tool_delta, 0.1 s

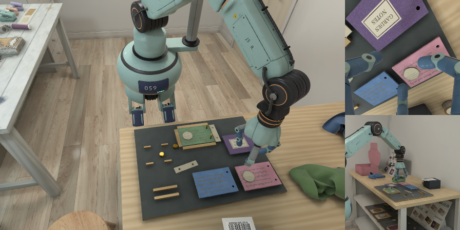R 262 535 364, -1 100 0, 56 0 -83, 58, tips 0 -43 145, 29 17 136, -30 18 137. Base. Camera 615, 3 72 69, 100 -4 0

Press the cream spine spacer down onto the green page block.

R502475500500501473483t500511489i494496496m506496496 B500500500
